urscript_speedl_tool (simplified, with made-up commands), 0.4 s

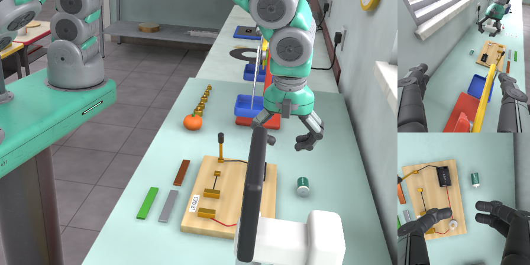R 196 429 802, 11 97 20, 96 -5 -27, 38, tips 0 -28 131, 12 27 129, -12 27 129. L 244 291 1185, 20 59 -79, -97 2 -23, 126, tips 0 75 145, 12 -74 147, -12 -74 147. Camera 574, 2 45 89, 100 -5 0

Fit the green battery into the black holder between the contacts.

right: speedl(in_tool([0.088, 0.081, 0.145, 0.13, -0.39, -0.23]), a=5)
right: rq_move(162)
right: set_thumb([0.000, -0.010, -0.002])
right: set_index([0.000, 0.011, 0.003])
right: set_middle([0.000, 0.011, 0.003])
left: speedl(in_tool([0.000, 0.000, 0.000, 0.00, 0.00, 0.00]), a=5)
left: rq_move(0)
left: set_thumb([0.000, 0.000, 0.000])
left: set_index([0.000, 0.000, 0.000])
left: set_middle([0.000, 0.000, 0.000])
